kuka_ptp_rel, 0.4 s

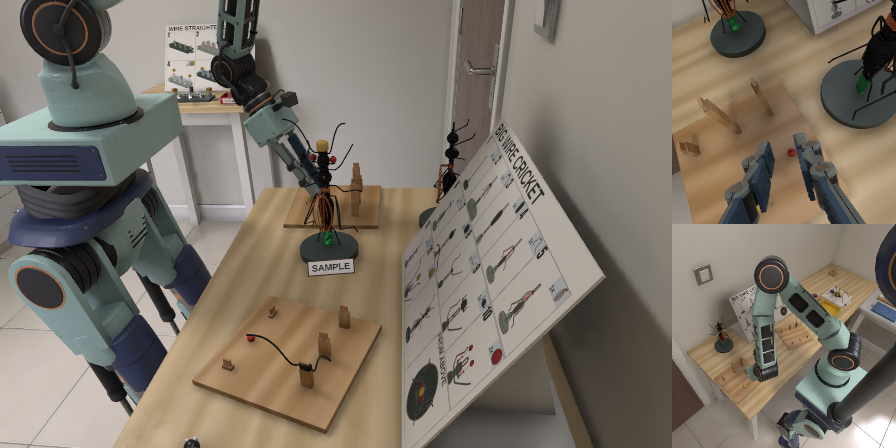R joints -20 47 28 143 62 -55 172, 363 162 83, 55 -15 -82, -26 -97 0, 26. Torso joints 427. Base. Camera 532 -727 489, -12 86 -49, 99 12 -5

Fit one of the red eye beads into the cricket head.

PTP_REL {A1 2.41, A2 3.32, A3 1.79, A4 -0.62, A5 -1.70, A6 -3.03, A7 -0.18}
